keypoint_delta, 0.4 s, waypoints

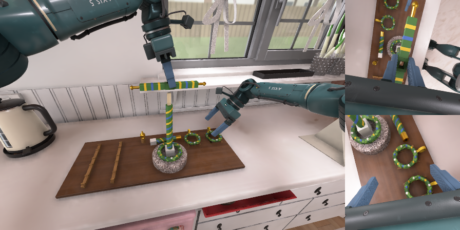R 173 346 492, -59 80 0, -1 -1 100, 110. L -4 120 393, 25 97 4, 16 0 -99, 21. Base. Head 0 31. Camera 461, 0 51 86, 100 0 0

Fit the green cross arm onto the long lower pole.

R500500500500500495500500504 L497523503496501520503501479 E503495
